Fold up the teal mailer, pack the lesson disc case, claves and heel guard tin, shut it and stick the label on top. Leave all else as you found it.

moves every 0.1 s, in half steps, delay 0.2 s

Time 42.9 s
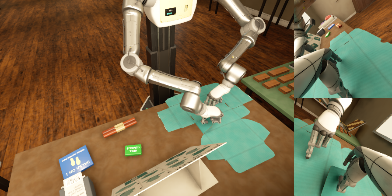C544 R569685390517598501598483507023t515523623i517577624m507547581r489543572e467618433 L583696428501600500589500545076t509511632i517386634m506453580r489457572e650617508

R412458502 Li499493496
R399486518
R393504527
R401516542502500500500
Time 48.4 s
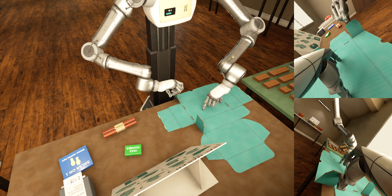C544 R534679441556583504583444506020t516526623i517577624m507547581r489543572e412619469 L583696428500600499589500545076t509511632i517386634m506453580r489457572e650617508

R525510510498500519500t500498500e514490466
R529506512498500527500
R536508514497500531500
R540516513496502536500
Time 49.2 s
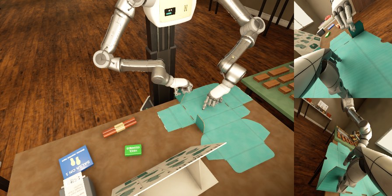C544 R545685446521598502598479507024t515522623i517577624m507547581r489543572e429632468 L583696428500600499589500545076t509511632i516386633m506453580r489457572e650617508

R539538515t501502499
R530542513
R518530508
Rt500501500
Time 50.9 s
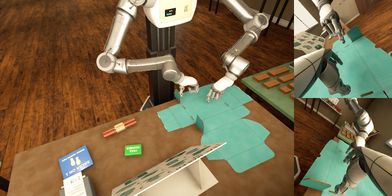C544 R553676433506600501597494523059t510500634i516604636m507547581r489543572e444623444 L590688440494600496586507551043t512489630i516407634m506453580r489457572e662614527

R546552458i500504499 L547498584494486510500t502492496i501510494
R529554468 L542502574494488510500t500493501i501508499m500500499r500500498
R518552481 L539506567494490510500t499506503i500499499m500501500r500500499
R508544492 L534512556494494510500t499505500i500499500
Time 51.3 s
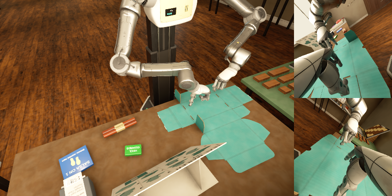C544 R564686424501600501596498529073t509490633i516611635m507547581r489543572e459623439 L600687457488599490579515560025t515477622i517421624m506453580r489457572e668611550

R501534498 L527516545494498510500t500503498i500500499m500500501r500500501
R496518501 L520516532496500507500t501497498i500502500
R496506501 L513514522495500505500t501495499
L507508513i500504499m500500499
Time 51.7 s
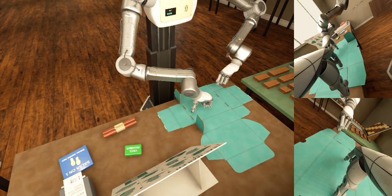C544 R566695422502600501596498529073t509490633i516610635m507547581r489543572e462626441 L607690468482597485575524562028t514481622i517421623m506453580r489457571e672605558

L499502506500500502500t501488497i502512496m500500497r500499497
Lt500499500i500500501m501500500r500499500
L498498500m500500501
Li499493502r500500502
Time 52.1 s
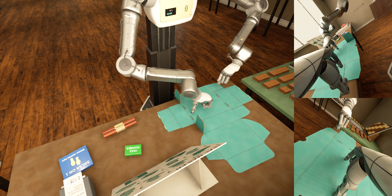C544 R566695422502600500596498529073t509490633i516610635m507547581r489543572e462626441 L609691470480596483574526562016t516473621i518429621m506453579r489456570e673603558

hold
hold
hold
L494498501
hold
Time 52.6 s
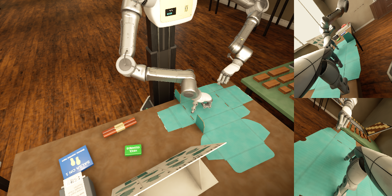C544 R566695422502600500596498529073t509490633i516610635m507547581r489543572e462626441 L609691470480597484574526562022t515476622i517422623m506453580r489456572e673603558

Ri500503499 L494498501
Ri501503499
Rt500500499
Ri500501500
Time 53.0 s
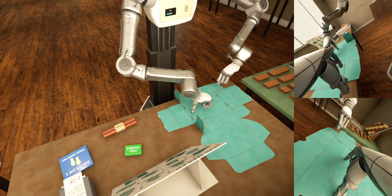C544 R566695422502600500596498529073t509490633i516611635m507547581r489543572e462626441 L608691470480597484574526561023t515476622i517422623m506453580r489456572e673603558

R498504500t500501500 L498506500
R499514502t500502501 L498520500
R499522502t501504502 L500528500
R496526501502500500500t501506501 L500524500
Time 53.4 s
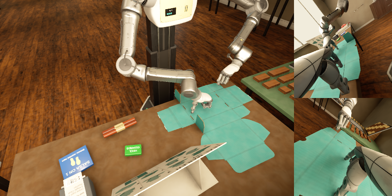C544 R567695422502600500596499529075t509488632i516612634m507547581r489543572e462626441 L608693470480597484574526562023t515476622i517422623m506453580r489456572e672604557

R494528499 L497516497
Ri500501500 L490508494
L488504493
L486502493
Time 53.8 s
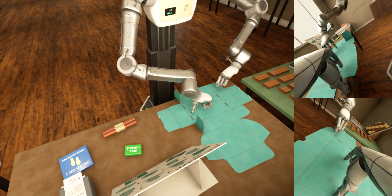C544 R567695422500600499596500529075t509489632i516613634m507547581r489543572e464626441 L608697470480597484574526561023t515476621i517422623m506453580r489456572e671606555

L486502495t500500501
L487502497
L489502498t501496501
L491502498
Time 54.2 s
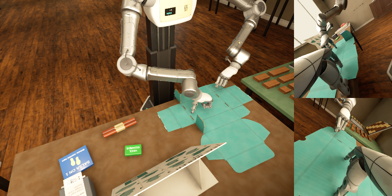C544 R567695422500600499596500529075t509489632i516613634m507547581r489543572e464626441 L606696469480597484575525562026t515480622i517422623m506453580r489456572e670607556

L491500498t501494501
Lt501493501
L491500498t501492500
L494500499t502491500
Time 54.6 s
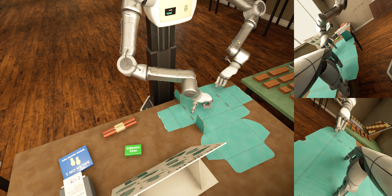C544 R567695422500600499596500529075t509489632i516613634m507547581r489543572e463626441 L606696469480597484575525561027t514481623i517422623m506453580r489456572e670608556

L494496499t502490499
L493492497t502489499
Ri500499500 L491486498
L491480498t502488498
L489478496
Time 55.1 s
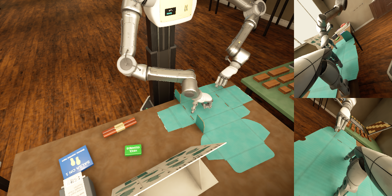C544 R567695422500600500596500529075t509488632i517612634m507547581r489543572e463626441 L606695469480597484575526561026t515480624i517422623m506453580r489456572e671607556

L489476496t502487497
L485472495
Ri500501500 L482472494t503486496
L477472491
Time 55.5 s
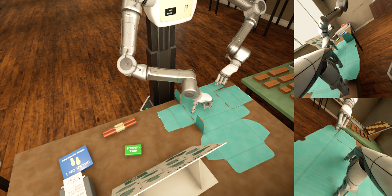C544 R567695422501600500596500529075t509488632i517611634m507547581r489543572e463626441 L606690469480597484575525561025t515479623i517422623m506453580r489456572e671606558

L475474490
L475476491495498505500t502490498
L476476495487500515500
Ri499500500 L479482499484500520500t501494500
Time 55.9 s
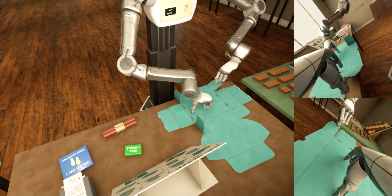C544 R567695422500600499596500529075t509488632i517612634m507547581r489543572e463626441 L603684468480597484575526561019t516473620i517422623m506453580r489456572e670607560

L485490499488500517500t500498501
L481494496489500515500t500502502e523454449
Ri499499500 L483494496489502515500t499504502e533420404
L497494497489500513500t499505502e528412393
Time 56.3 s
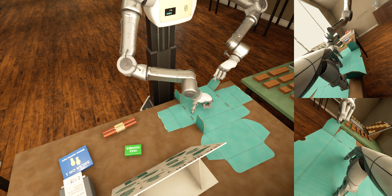C544 R566695422500600499596500529075t509489632i517613634m507547581r489543572e464626441 L599681467469592474571540558013t517467620i517422623m506453580r489456572e674600555

L503492497487496515500t499505502
L491494498488498517500t499505501
Ri499498501 L481498496t499504501
L478502493e494510485
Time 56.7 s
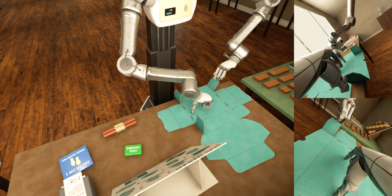C544 R567695422500600500596500529076t509489632i517613634m507547581r489543572e464626441 L598679466461586466566551555019t516472622i517422623m506453580r489456572e678589541

Ri499497501 L477504491t500502500e494510483
L480508486503500495500e494510485
L483508488508500490500t500500499e496508493
L481506490511500487500e496496476
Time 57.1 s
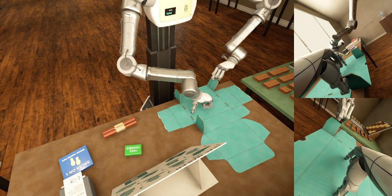C544 R567695422500600499596500529075t509489632i516613634m507547581r489543572e463626441 L593680465457583464564556553024t515477623i517422623m506453580r489456572e677591537

L478504493513502485500e496472441
L467504489516502482500e486440380
Ri500497501 L459510485521502476500t500498500e459412319
L462516480526502471500
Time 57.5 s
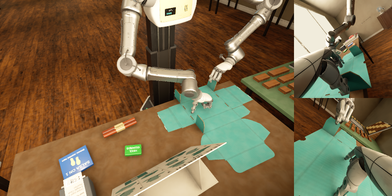C544 R567695422500600499596500529075t509489632i516613634m507547581r489543572e463626441 L589681463465589471568545557024t515478622i517422623m506453580r489456572e675587525

Ri500496501 L467518481527500467500
L467520483520500473500
Ri499496501 L465524482t500498499
L465530484
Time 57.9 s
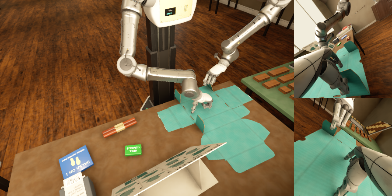C544 R567695422500600500596500529076t509489632i517613634m507547581r489543572e464626441 L581685460483598486575522563023t515477622i517422623m506453580r489456572e659571489

L468536487
Ri499495501 L477530489t500499500
L490516494
L498504499
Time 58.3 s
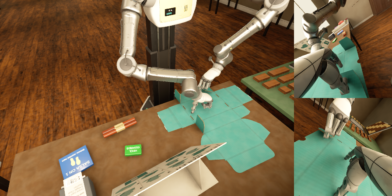C544 R567695422500600499596500529076t509489632i516613634m507547581r489543572e463626441 L575692458486598489576518563022t515476621i517422623m506453580r489456572e651576481

hold
Ri499493502 Lt500501501
Ri500491502
Ri500490503 L502500500
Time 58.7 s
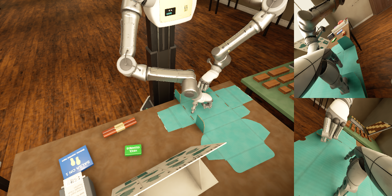C544 R567695422500600499596500529076t509489632i516613633m507547581r489543572e463626441 L574693457487598489576518563021t516475622i517422623m506453580r489456572e651576481

Ri500488503 L503502497
Ri500486503 L503504497t500501500
Ri500485504
hold
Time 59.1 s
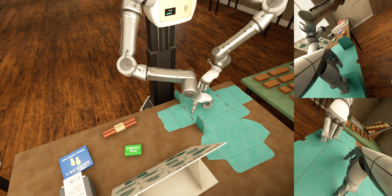C544 R567695422501600500596500529076t509488632i516613634m507547581r489543572e463626441 L574693457487598489576518563022t515476622i517422623m506453580r489456572e651576481

hold
hold
hold
Lt500501500
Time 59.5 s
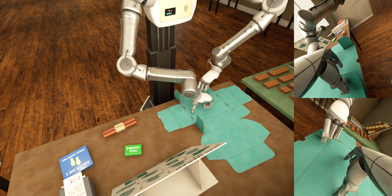C544 R567695422501600500596499529076t508488632i516612634m507547581r489543572e463626441 L574693457487598489576518563023t515477622i517422623m506453580r489456572e651576481

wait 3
L529466512
L558432521
L572416524
L573422520
L585448502t500499500
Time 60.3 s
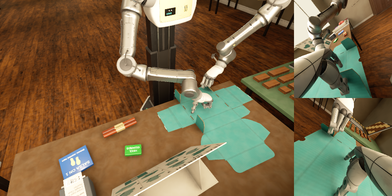C544 R567695422501600500596499529076t508488632i516611634m507547581r489543572e463626441 L584682461487598488576518563023t515477622i517422623m506453580r489456572e659565488

L597478483
L604502469
L601512459
L587520444499500502500
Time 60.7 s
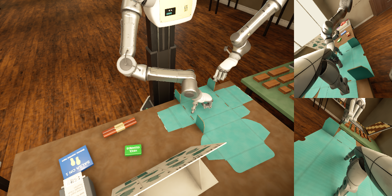C544 R567695422501600500596499529076t508488632i516611635m507547581r489543572e463626441 L604675458486598488576518563022t515476622i517422623m506453580r489456572e671557503

L573526425
L557532412497498503500
L541534404495498503500
L534534408495498503500e478590495
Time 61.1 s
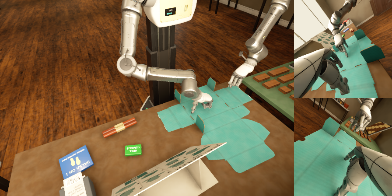C544 R567695422501600500596499529076t508487632i516611635m507547581r489543572e463626441 L620680444485598488576520562022t515476622i517422623m506453580r489456572e675571514

L529530413495500503500e469580481
L526526420495500503500e463574474
L524526428497498503500e460562470
L520524438497498503500e459552467
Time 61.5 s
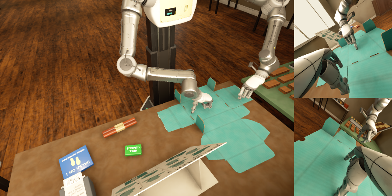C544 R567695422501600500596499529076t508487632i516611635m507547581r489543572e463626441 L627687426482597485575524562022t515476622i517422623m506453580r489456572e669589512

L516522447
L508526463
L503532479
L500530490498500500500
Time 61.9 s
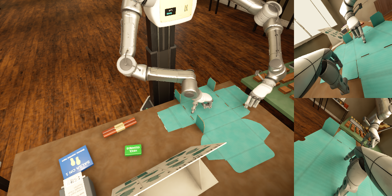C544 R567695422501600500596499529076t508487632i516611635m507547581r489543572e463626441 L631692415480597484574526562022t515476622i517422623m506453580r489456572e661598505

L499524496
hold
L498506500
Lt500501501
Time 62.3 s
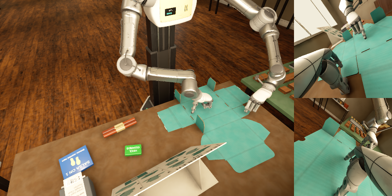C544 R567695422501600500596499529076t508487632i516611635m507547581r489543572e463626441 L631697414480596484574526562021t516475621i517422623m506453580r489456572e657603504

Lt500502501
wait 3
Lt499503502
hold
hold
Lt499503502
hold
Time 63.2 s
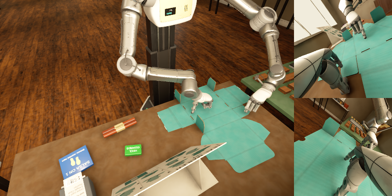C544 R567695422501600500596499529076t508487632i516611635m507547581r489543572e463626441 L631697414480597484574526562022t515475622i517422623m506453580r489456572e658603504

Lt499504502
hold
hold
Lt499504501
hold
hold
hold
Lt499504501
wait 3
Lt499505501
hold
Ri501487503
hold
hold
Lt499504502
L500506500
hold
hold
L498506500t499505502
L494506499
L489506498500498500500
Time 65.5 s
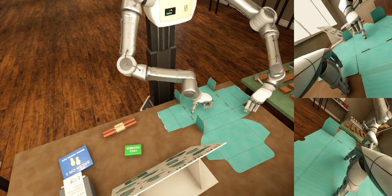C544 R567695422501600500596499529076t508487632i516611635m507547581r489543572e463626441 L631697414480597484574526562022t515476622i517422623m506453580r489456572e658602503

L485506497
L483508496t500502501
L485506497
L489506498t500500501
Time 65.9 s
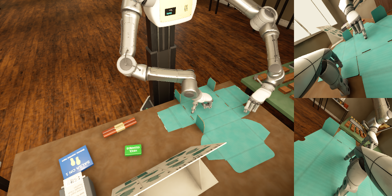C544 R567695422501600500596499529076t508487632i516611635m507547581r489543572e463626441 L630696413481597484574525563026t515479623i517422623m506453580r489456572e658602503

L494504499t500499501
Ri500487503 L494504499t500498501
L494502499
Lt501497500
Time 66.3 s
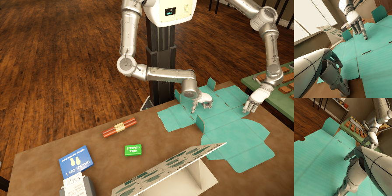C544 R567695422501600500596499529076t508487632i516611635m507547581r489543572e463626441 L629696413481597484574525562026t515480623i517422623m506453580r489456572e658602503

L494502499t501496500
L496500499t501495500
L496496499
L494490499t501494499
L494484499t501494499e507486496
L491480498t501493498
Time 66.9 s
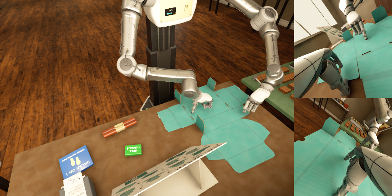C544 R567695422501600500596499529076t508487632i516611635m507547581r489543572e463626441 L629695413481597484574525562026t515479623i517422623m506453580r489456572e658601503

L491476496
L489472496t502492498
L485472495
L482472494
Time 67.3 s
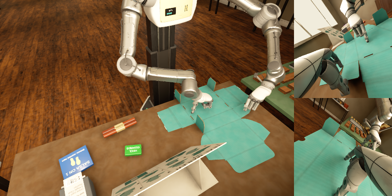C544 R567695422501600500596499529076t508487632i516611635m507547581r489543572e463626441 L628691413481597483574526562025t515479623i517422623m506453580r489456572e661597504

L478472493t502492498
L475476491499500502500
L476476495492500510500t501493499
L477476497486500518500t501494500e504528526
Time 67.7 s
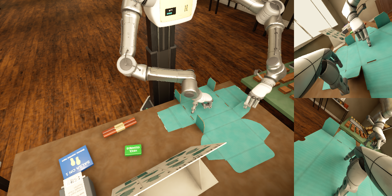C544 R567695422501600500596499529076t508487632i516611635m507547581r489543572e463626441 L625685412480597483574526562022t516475621i517422623m506453580r489456572e663592503

L482482500481500523500
L481488498480502527500t500497501
L483492498480502527500t500500501e474580539
L485494497481500523500t500502501e472570529
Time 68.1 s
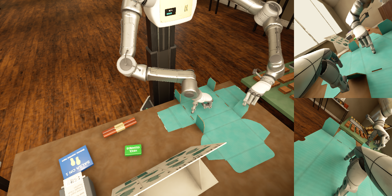C544 R567695422501600500596499529076t508487632i516611635m507547581r489543572e463626441 L622680411469591473570541559017t516471621i517422623m506453580r489456572e664597508

L483500496t500503501e477546516
L479502491495498505500t500503501
L475504491t500503501
L475504490502500500500e488510493
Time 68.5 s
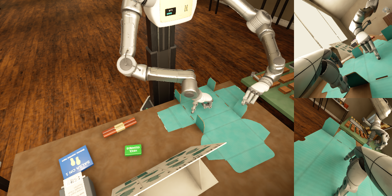C544 R567695422501600500596499529076t508487632i516611635m507547581r489543572e463626441 L618679409458583464564556553020t516474622i517422623m506453580r489456572e659611514

L472508486510500489500t500502500
Ri501487503 L467510483519500477500
L463512482524500470500t500501500
L459516483524500470500
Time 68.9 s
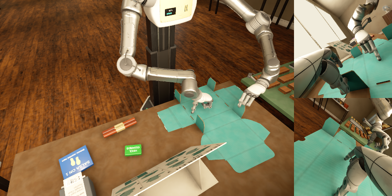C544 R567695422501600500596499529076t508487632i516611635m507547581r489543572e463626441 L612681407464588470568547557023t515477623i517422623m506453580r489456572e658607509

L459518483524500470500
L461518483522500472500e464410400
L463518482514500482500t500499499e456444420
L461524483t500498499e458492452
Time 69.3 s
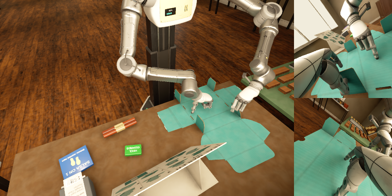C544 R567695422501600500596499529076t508487632i517611635m507547581r489543572e463626441 L605686404483598486575522563024t515478623i517422623m506453580r489456572e655590491

L464534486e461524474
Ri500487503 L471536488500500498500e466534486
L482524492e478526495
Lt500499500
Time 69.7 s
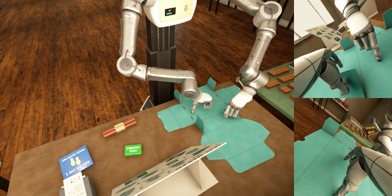C544 R567695422501600500596499529076t508487632i517611635m507547581r489543572e463626441 L598692401486598489576518563023t515477622i517422623m506453580r489456572e647592484

hold
L500502500
hold
Lt500499501
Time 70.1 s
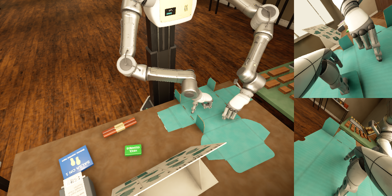C544 R567695422501600500596499529076t508487632i516611635m507547581r489543572e463626441 L597693401487598489576517563022t515476622i517422623m506453580r489456572e646593484

hold
Lt500500501
hold
hold
